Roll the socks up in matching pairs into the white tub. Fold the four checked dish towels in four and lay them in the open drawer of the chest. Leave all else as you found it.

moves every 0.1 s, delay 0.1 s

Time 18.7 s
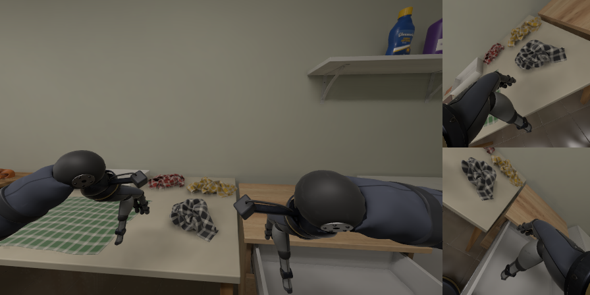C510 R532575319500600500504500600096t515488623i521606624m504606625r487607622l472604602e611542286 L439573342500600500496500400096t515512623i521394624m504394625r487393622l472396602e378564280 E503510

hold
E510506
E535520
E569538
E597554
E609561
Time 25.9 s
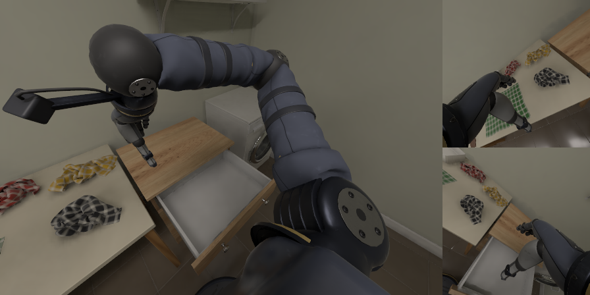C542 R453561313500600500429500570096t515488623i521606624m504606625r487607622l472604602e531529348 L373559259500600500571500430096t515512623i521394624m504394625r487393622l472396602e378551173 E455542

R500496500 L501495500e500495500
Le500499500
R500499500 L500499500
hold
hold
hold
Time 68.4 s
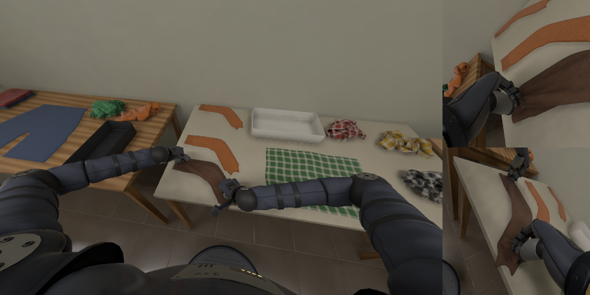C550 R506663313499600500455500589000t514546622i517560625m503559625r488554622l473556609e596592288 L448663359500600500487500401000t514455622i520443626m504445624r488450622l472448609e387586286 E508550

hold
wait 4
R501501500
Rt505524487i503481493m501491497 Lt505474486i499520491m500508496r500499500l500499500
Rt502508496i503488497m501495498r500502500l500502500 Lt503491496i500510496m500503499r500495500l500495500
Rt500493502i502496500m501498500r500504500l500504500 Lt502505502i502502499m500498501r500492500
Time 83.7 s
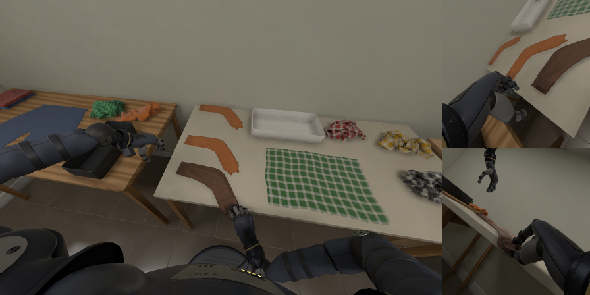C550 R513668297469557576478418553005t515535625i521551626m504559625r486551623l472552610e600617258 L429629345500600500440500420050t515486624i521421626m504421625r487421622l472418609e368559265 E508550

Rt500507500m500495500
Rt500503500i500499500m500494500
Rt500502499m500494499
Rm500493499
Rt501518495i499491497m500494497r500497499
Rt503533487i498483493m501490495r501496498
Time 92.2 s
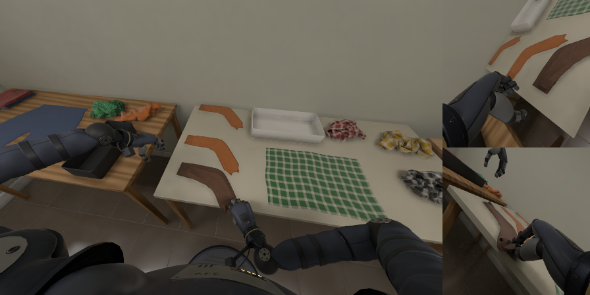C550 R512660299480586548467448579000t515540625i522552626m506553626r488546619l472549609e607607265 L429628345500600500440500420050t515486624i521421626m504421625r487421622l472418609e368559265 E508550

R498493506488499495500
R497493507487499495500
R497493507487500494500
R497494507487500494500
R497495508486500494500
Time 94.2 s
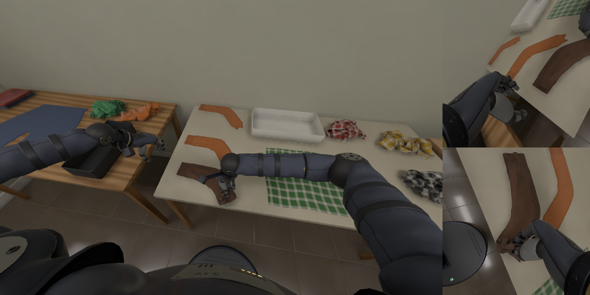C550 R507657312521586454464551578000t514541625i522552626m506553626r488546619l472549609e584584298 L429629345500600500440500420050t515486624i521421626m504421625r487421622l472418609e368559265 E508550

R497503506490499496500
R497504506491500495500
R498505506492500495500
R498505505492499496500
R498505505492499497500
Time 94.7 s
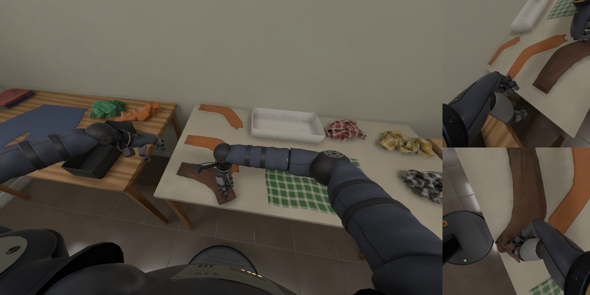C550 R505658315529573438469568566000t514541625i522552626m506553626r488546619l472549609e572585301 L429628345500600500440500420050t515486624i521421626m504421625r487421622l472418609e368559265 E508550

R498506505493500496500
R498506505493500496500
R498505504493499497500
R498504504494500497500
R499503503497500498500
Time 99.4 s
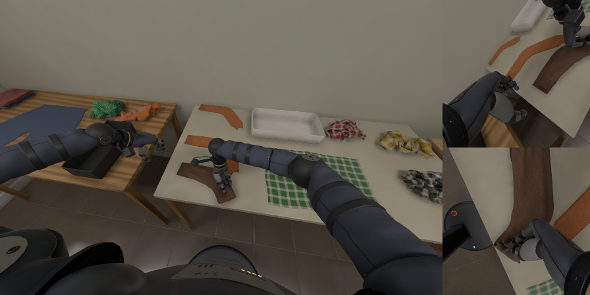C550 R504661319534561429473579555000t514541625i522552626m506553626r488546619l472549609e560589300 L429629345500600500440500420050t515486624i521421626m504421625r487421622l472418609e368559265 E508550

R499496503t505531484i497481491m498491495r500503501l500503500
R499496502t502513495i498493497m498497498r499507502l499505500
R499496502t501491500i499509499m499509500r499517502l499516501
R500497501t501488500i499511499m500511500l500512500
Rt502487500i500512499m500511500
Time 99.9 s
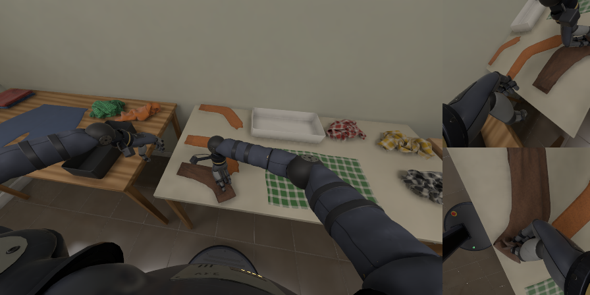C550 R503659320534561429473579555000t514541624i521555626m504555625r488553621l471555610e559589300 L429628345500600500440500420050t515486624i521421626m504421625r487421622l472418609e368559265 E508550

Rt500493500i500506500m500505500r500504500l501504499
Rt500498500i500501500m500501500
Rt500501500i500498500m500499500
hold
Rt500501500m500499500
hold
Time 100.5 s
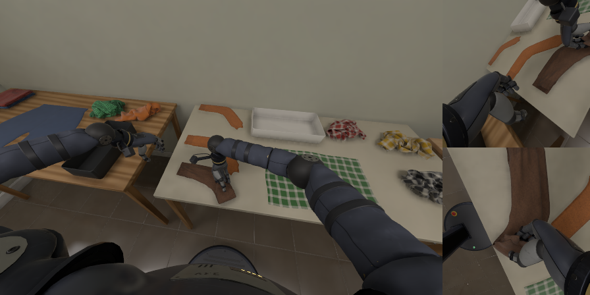C550 R503659320534561429473579555019t515530624i521564625m504563625r487564621l472565609e560589300 L429628345500600500440500420050t515486624i521421626m504421625r487421622l472418609e368559265 E508550

hold
R498499503
R496499507
R495497509
R495496509501500500500
R496495510502500501500
R495494510503500501500
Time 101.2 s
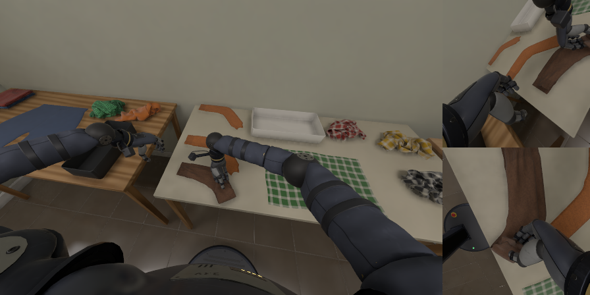C550 R502658323534561429474579555019t515530624i521564625m504563625r487564621l472565609e556588301 L429628345500600500440500420050t515486624i521421626m504421625r487421622l472418609e368559265 E508550

R496491509505500503500
R496489508508500504500
R498488507509500504500
R498488505508500504500
R498489503507500504500
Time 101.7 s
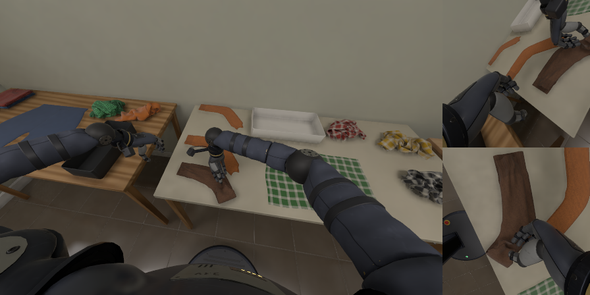C550 R499653329531571436469571564019t515530624i521563625m504563625r487564621l472565609e559585302 L429628345500600500440500420050t515486624i521421626m504421625r487421622l472418609e368559265 E508550

R499491501506500503500
R499495500
R500498501
hold
hold
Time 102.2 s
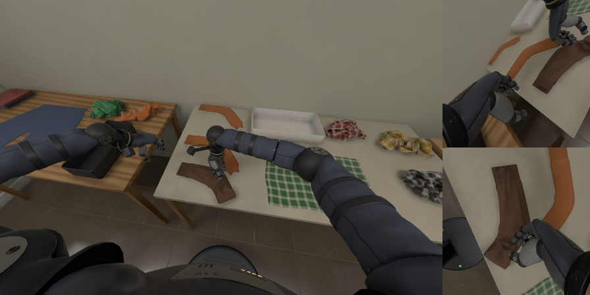C550 R498650330528577442467564569019t515530624i521563625m504563625r487564621l472565609e563583303 L429628345500600500440500420050t515486624i521421626m504421625r487421622l472418609e368559265 E508550

R502498496504501502500t500499500i500501500m500501500r500502500l500502500
R504496493507501503500t500497500i500503500m500503500r500503500l500503500
R506496492509501504500
R506496492510501504500t500496500i500504500m500504500r500504500l500504500
R506497490510501504500e524498496
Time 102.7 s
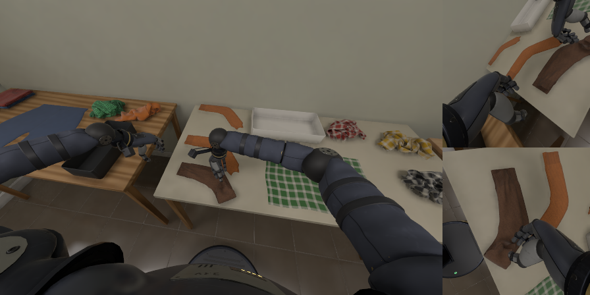C550 R499649328524583449465556575023t515528624i521566625m504566625r487566621l472568609e570584302 L429628345500600500440500420050t515486624i521421626m504421625r487421622l472418609e368559265 E508550

R505497490511501505500t500496500i500503500m500504500r500504500l500504500
R505497489512501506500i500503500
R507498487513501506500t500496500i500503500m500504500r500503500l500504500
R507498487515501507500i500503500r500503500
R507499486516501507500t500496500i500503500m500503500r500504500l500504500
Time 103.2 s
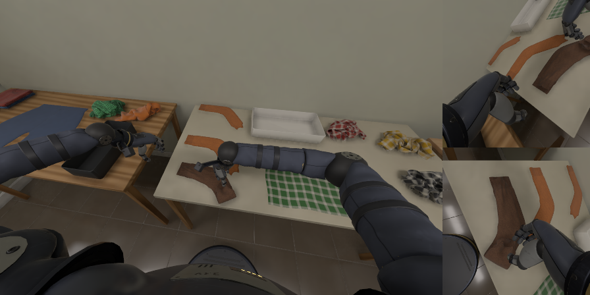C550 R502648323514594469462534586033t515523624i521570625m504571625r487571621l472573609e584584298 L429628345500600500440500420050t515486624i521421626m504421625r487421622l472418609e368559265 E508550

R508502484516501507500m500502500
R508504484516501507500t500497500i500503500m500503500r500503500l500503500
R508506483517500507500
R507507484517500507500t500497500i500503500m500503500r500502500l501503500
R506508485517501507500e515518477
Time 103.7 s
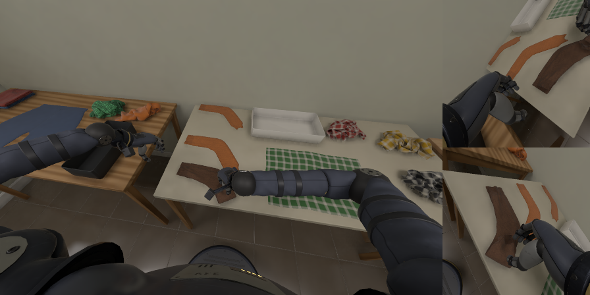C550 R506649316501600499461501592041t515519624i521575625m504575625r487576621l472578609e596591289 L429628345500600500440500420050t515486624i521421626m504421625r487421622l472418609e368559265 E508550

R505509488516501507500t500497500i500502500m500502500r500502500
R503510492514500506500l500501500
R502511496510500504500
R501511498506500502500
R501513500
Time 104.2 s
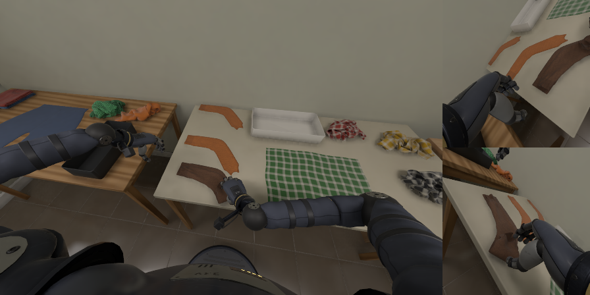C550 R507654312489596525463473589047t515516624i521577625m504577625r487578621l473580609e602600277 L429629345500600500440500420050t515486624i521421626m504421625r487421622l472418609e368559265 E508550

R500515500500500500500
R500516500e497504499
R500515500
R500513501
R500508500
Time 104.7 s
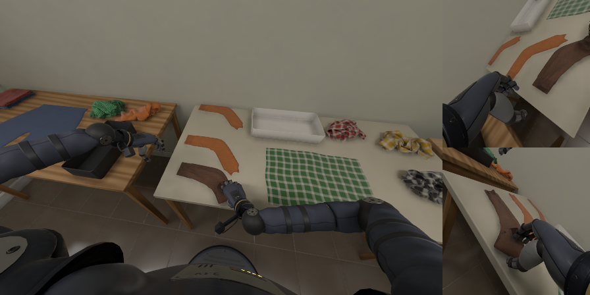C550 R508662312489596527463471588047t515516624i521577625m504578625r487578621l473580609e601604275 L429629345500600500440500420050t515486624i521421626m504421625r487421622l472418609e368559265 E508550

R500503500
hold
hold
R500502500497500499500t501501500i500499500m500499500r500499500l500499500
R500503501494500498500r500497500l500497500
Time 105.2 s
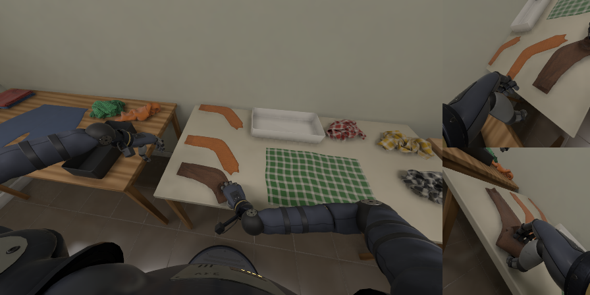C550 R508663312489596526463471589046t514516624i521577625m504578625r487578621l473580609e601604275 L429628345500600500440500420050t515486624i521421626m504421625r487421622l472418609e368559265 E508550

R499503502494500497500t501505500i500497500m500498500r500494500l500493500
R499503502494500497500t501512499i500493499m500496499r500494500
R499502502494500498500t502520496i499489498m500494498
R500501502495500498500t502520496i499489498m500493499r500496500l500497500
R500500501t501515496i500491498m500493499r500496500l500496500
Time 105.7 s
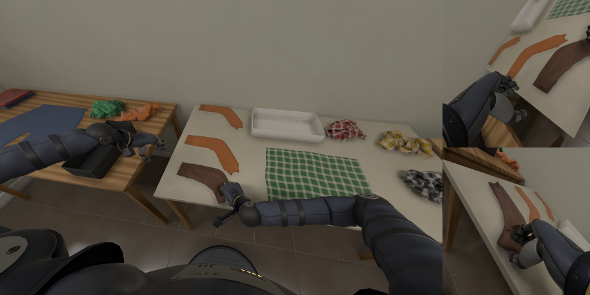C550 R508665312493599515462484591024t516532622i521568624m504572624r487571621l473573609e599602278 L429629345500600500440500420050t515486624i521421626m504421625r487421622l472418609e368559265 E508550

R500500500500500500500t500506499i500494499r500495500l500495500
R499500501502500501500i500496500m500496500r500495500l500495500
R499500501503500502500i500496500m500496500r500495500l500495500
R499501501504500502500t500502500i500496500r500496500l500496500
R500501502504500501500t500505499i500495499m500496500r500496500l500496500
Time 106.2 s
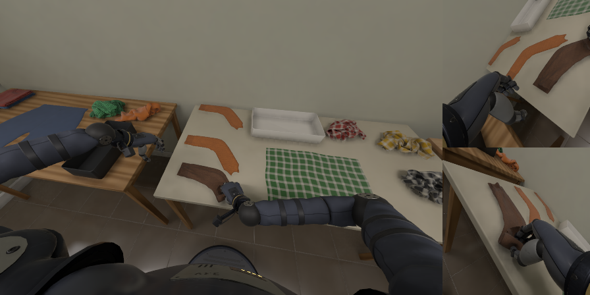C550 R507665313492598518462480591009t516540621i521561624m504565624r487563621l472565609e599602278 L429628345500600500440500420050t515486624i521421626m504421625r487421622l472418609e368559265 E508550

R500500502504500501500t501509497i500494498m500496499
R499500501504500502500t501511496i500492498m500495499r500497500l500497500e501501498
R500501501504500502500t501509497
R500500501506500502500t501512495i500491497m500496499r500498500l500498500
R500500501506500503500t501514494i499489496m500495499r500498500l500498500
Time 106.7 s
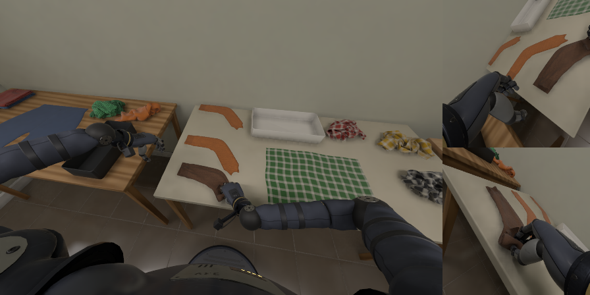C550 R507665314490596525463473589004t517542621i521560624m504561624r487560621l472562609e600603276 L429629345500600500440500420050t515486624i521421626m504421625r487421622l472418609e368559265 E508550

R500500501506500503500t502517493i499487496m501494499r500498500
R500501500506500503500t502519491i499486495m501494498
R500501500507500502500t503523488i499483493m501492497r500498500l500498500
R500501500507500502500t502523489i499482493r500498500l500498500
R500501500506500503500t503524488i500481493m500492497
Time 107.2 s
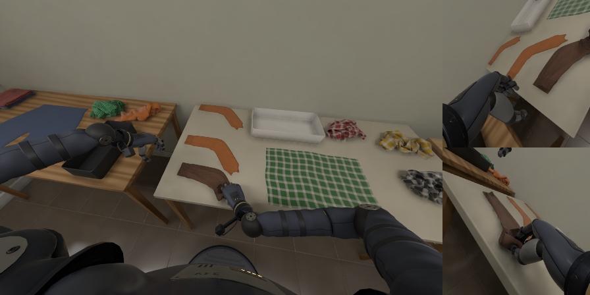C550 R507665314485592536464461585002t516543621i520560625m505559624r487557621l472559609e601607272 L429629345500600500440500420050t515486624i521421626m504421625r487421622l472418609e368559265 E508550

R500500500506500503500t504526486i501479492m500491497r500498500l500499500
R500500500506500503500t504527485i500478491m500490496r500498500l500498500
R500501500506500503500r500497500
R501501500506500503500m500490496l500498500e499504496
R501501500506500502500t503527485i498477491m501489496
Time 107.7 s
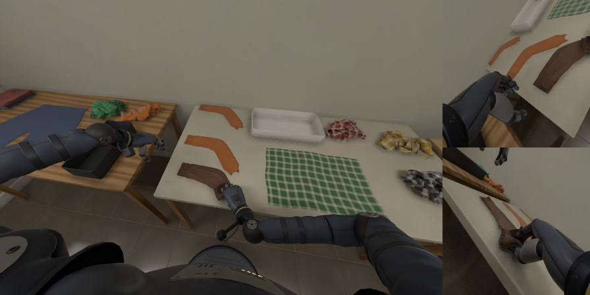C550 R506665315480586546467450580000t517545621i521561625m504558625r487554622l472556609e601609268 L429629345500600500440500420050t515486624i521421626m504421625r487421622l472418609e368559265 E508550

R500501500506500502500
R500501499506500503500t503528484i497476490m501489495r500499500l500499500
R500501498506500503500t503528484m500488495r500498500l500498500
hold
Ri496477490
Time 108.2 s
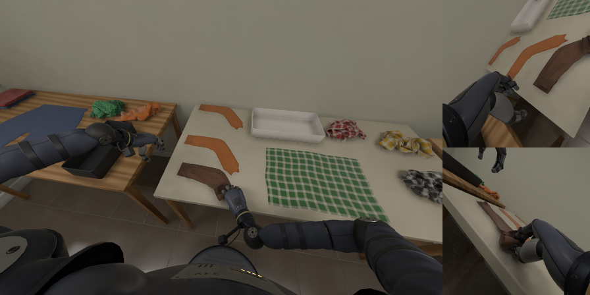C550 R506665315476580556469440574000t515546621i523559626m503558625r487553622l472554609e601612265 L429628345500600500440500420050t515486624i521421626m504421625r487421622l472418609e368559265 E508550

Rt505528484
Rr501498500
Ri500475489l501499500
Rm502487494
Rt506529483
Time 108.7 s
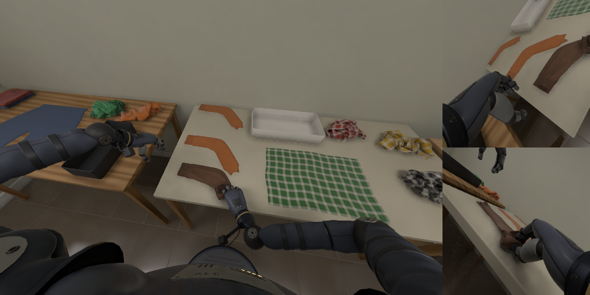C550 R506665315476580556469440574000t515546621i522560626m503558626r488552622l472553609e601612265 L429628345500600500440500420050t515486624i521421626m504421625r487421622l472418609e368559265 E508550

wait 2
R500500500
R500498500
R501495501497500498500
R501491501494500497500
R500490501492500497500
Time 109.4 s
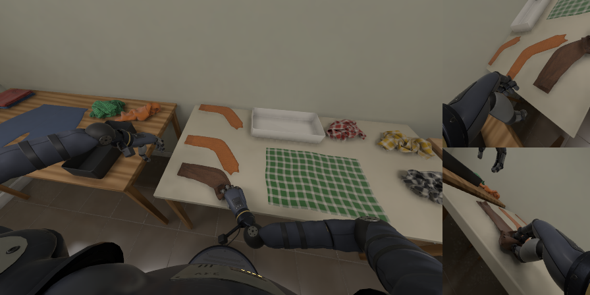C550 R507663315478583552468444576000t516546621i525559626m504557626r488551622l473553609e602610266 L429628345500600500440500420050t515486624i521421626m504421625r487421622l472418609e368559265 E508550

R500490501492500497500
R499490501491500496500
R499491501491500496500
R499492501491500496500e498488515
R499493502490500496500
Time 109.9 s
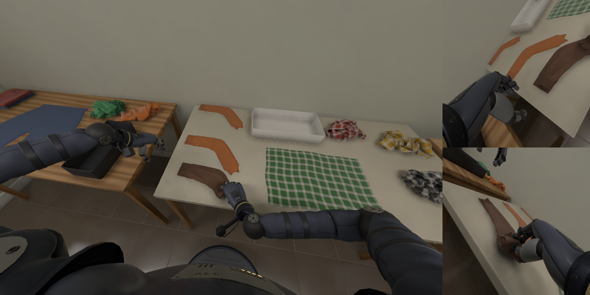C550 R507659315484591539465458584000t516546621i525559626m504557626r488551622l473553609e602607270 L429628345500600500440500420050t515486624i521421626m504421625r487421622l472418609e368559265 E508550

R499493503489499495500
R498493504488499495500l500499500
R497492506487499495500
R497492507487499494500
R497494507487499494500
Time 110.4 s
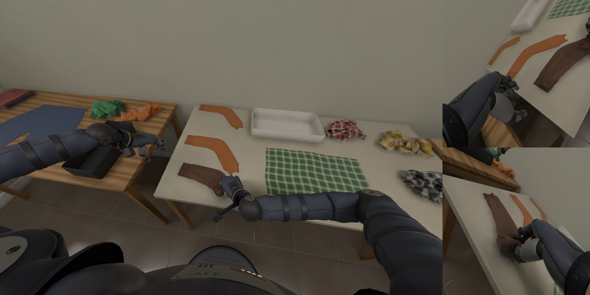C550 R506655316492598518461480590000t516546621i525558626m504557626r488551622l473552609e600600280 L429629345500600500440500420050t515486624i521421626m504421625r487421622l472418609e368559265 E508550

R496495508486499494500
R497496509485499493500e487480522
R496497509485499493500e485480522
R496499509485499494500
R496500509485499494500
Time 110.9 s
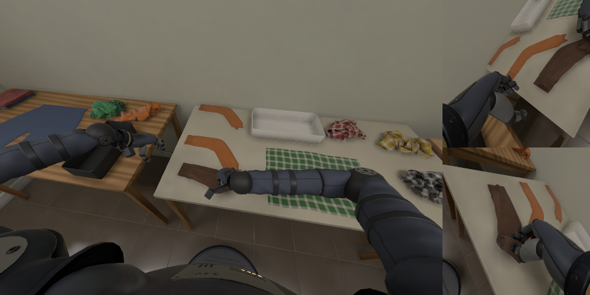C550 R504654320504600492459509591000t516546621i525558626m504557626r488551622l473552609e593590291 L429629345500600500440500420050t515486624i521421626m504421625r487421622l472418609e368559265 E508550

R495500510485499493500
R495500510486499493500
R495501510486499493500r500499500
R495502511486499494500
R495502510487499494500
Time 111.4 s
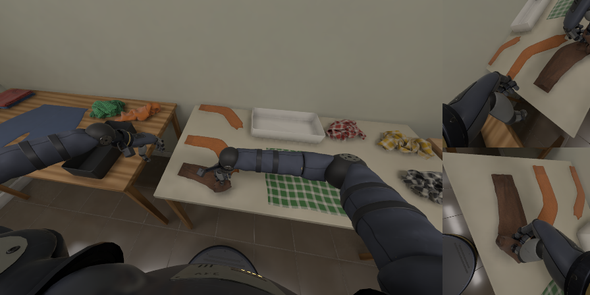C550 R502654325518591463460541582000t516545621i525558626m504557626r488550622l473552609e580585299 L429629345500600500440500420050t515486624i521421626m504421625r487421622l472418609e368559265 E508550

R495502509488499494500
R495502509488499494500
R496503508489499494500m501488494
R497504507490499495500
R497505506491499495500
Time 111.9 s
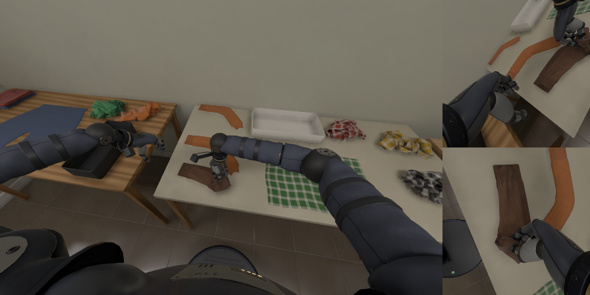C550 R500655329528579445465562570000t516545622i525558626m504557625r488550622l473552609e565584302 L429629345500600500440500420050t515486624i521421626m504421625r487421622l472418609e368559265 E508550

R497506505492499496500
R497506505492499496500
R497506505492499496500
R497506505493499496500
R497506504493499496500
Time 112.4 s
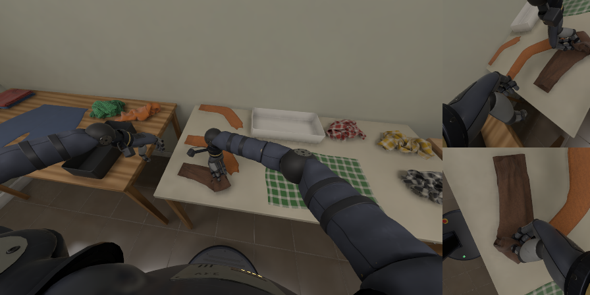C550 R499657331534568435468574560000t516545622i525558626m504556625r488550622l473552609e554585302 L429629345500600500440500420050t515486624i521421626m504421625r487421622l472418609e368559265 E508550

R498505503494499497500
hold
hold
hold
hold
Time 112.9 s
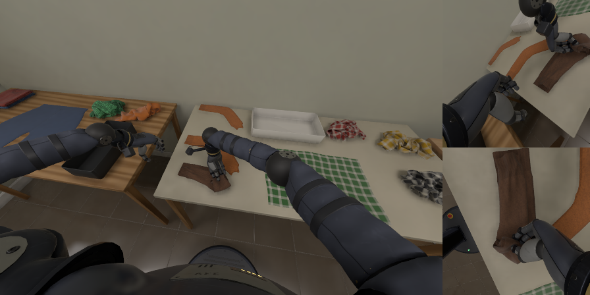C550 R498659332537562431470578554000t516545622i525558626m504556625r488550622l473552609e544585300 L429629345500600500440500420050t515486624i521421626m504421625r487421622l472418609e368559265 E508550

R500499500
R499498501t503524487i495480491m501491495r499502500l499502500
R499498501t501507497i496491496m501498498r499507500l500506500
R500498501t499492502i496499499m500502500r500508500l500507500
R500498501t498484503i496507500m500508500r500512500l500510500
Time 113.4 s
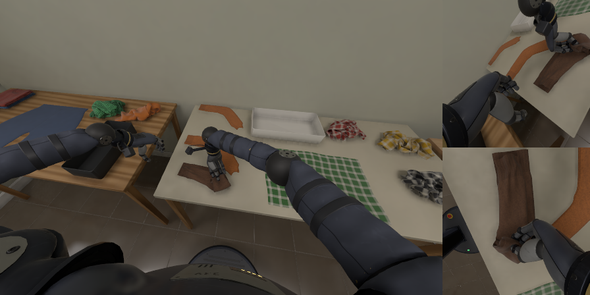C550 R498658332537562431470578555000t516544622i525558626m504558625r487554622l472555609e543585301 L429629345500600500440500420050t515486624i521421626m504421625r487421622l472418609e368559265 E508550

R500498501t499482503i497507500m500508500l500507500
Rt500486501i497507500r500507500l500508500
R500499500t500496500i499502500m500502500
Rt500502500m500499500
Ri501499500
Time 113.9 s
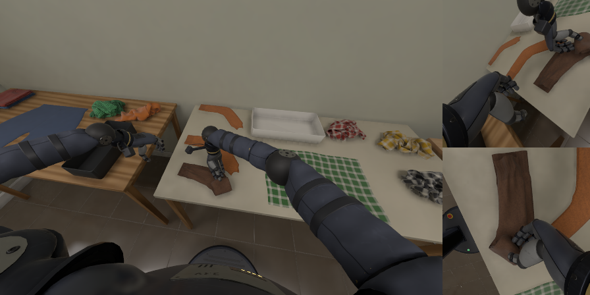C550 R498658332537562431470578555023t515527625i521565626m504565625r487565622l472567609e543584301 L429629345500600500440500420050t515486624i521421626m504421625r487421622l472418609e368559265 E508550

hold
hold
R498499503
R496499505
R495498506
R497498506
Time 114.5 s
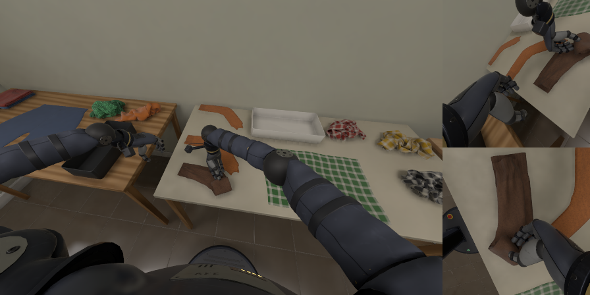C550 R497657334537562431470578555021t515529625i521565626m504564625r487565622l472567609e539583300 L429629345500600500440500420050t515486624i521421626m504421625r487421622l472418609e368559265 E508550

R498498504
hold
hold
hold
hold
R501496501503500501500t500499500i500501500m500501500r500501500l500501500 L493499497500501500500
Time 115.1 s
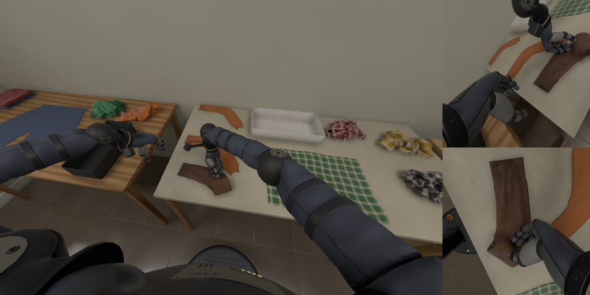C550 R496657335537562431470578555021t515529625i521565626m504564625r487565622l472567609e537583300 L429629345500600500440500420050t515486624i521421626m504421625r487421622l472418609e368559265 E508550

R501491500506500502500t500497500i500502500m500503500r500502500l500503500 L486499493500502500500
R501487499507500504500 L482498492500502500500
R501487498507500505500t500497500i500503500m500503500r500503500l500503500 L481498491500502500500
R501487498509500505500m500502500l500502500 L480498491500502499500
R500489498510499505500t501497500i500503500m500503500r500503500l500503500 L480498491499503499500
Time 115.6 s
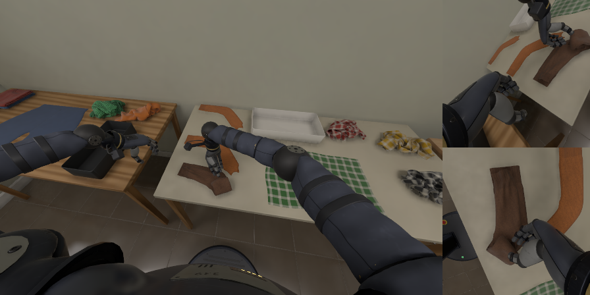C550 R496652336534571438466571562026t514526625i521567626m504567625r487567622l472570609e549582303 L422628342500600500437500422050t515486624i521421626m504421625r487421622l472418609e366556259 E508550

R501491498511499506500i500503500r500503500 L481498491
R502492497512500507500t500497500m500502500l500502500 L482498492500502500500
R503493496514500508500t500497500i500503500m500503500r500503500l500503500 L481498492
R504494495515499509500 L482497491
R504495493515499509500t500497500i500503500m500503500r500503500l500503500 L483498491500501500500
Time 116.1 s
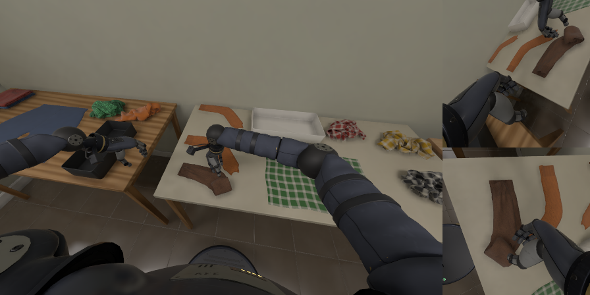C550 R496648335524588459457547577035t515522625i521572626m504571625r487572622l472574609e570581303 L411627337501600500434501425050t515486624i521421626m504421625r487421622l472418609e365550251 E508550

R504496492515499509500t500497500m500503500l500503500 L483498492
R505497492515499509500t500496500i500503500m500503500r500503500l500503500e530502491 L485498493
R506497492514499508500 L487498494500501500500
R506498492513499508500t500497500i500503500m500503500r500503499l500503500 L490498495
R505499492512500507500t500497500i500503500r500503499 L492498496
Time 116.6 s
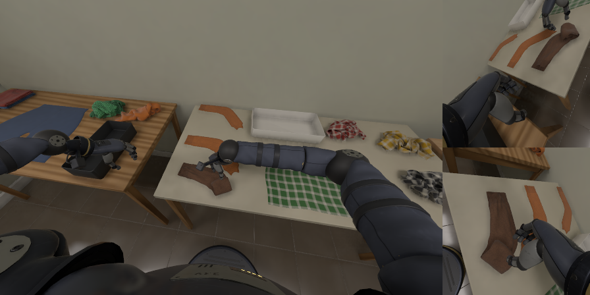C550 R498646332510598483451520585042t515518625i521575626m504575625r487576622l472578609e583582299 L403626333501600500433501426050t515486624i521421626m504421625r487421622l472418609e365547247 E508550

R505499492511500506500m500503500l500503500 L494499496
R505499493509499506500t500498500i500503500r500502500l500502500 L496499497499501501500
R505500494508499505500i500502500 L497499498
R504500494508500504500m500501500 L498499499
R502500496r500501500
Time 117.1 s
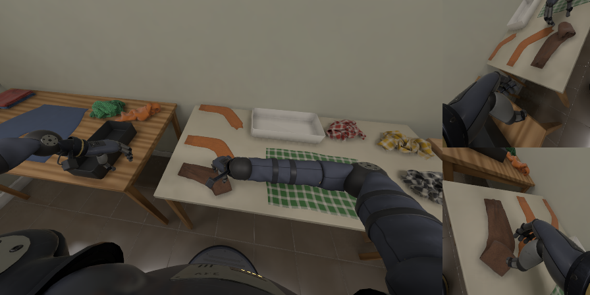C550 R500646329498600503449497586049t515515625i521579626m504579625r487579621l472581609e593587292 L400625331500600500432500426050t515486624i521421626m504421625r487421622l472418609e365546245 E508550

R501501498501500501500
hold
hold
hold
R501499500 L501500500 B500500501
B500500502
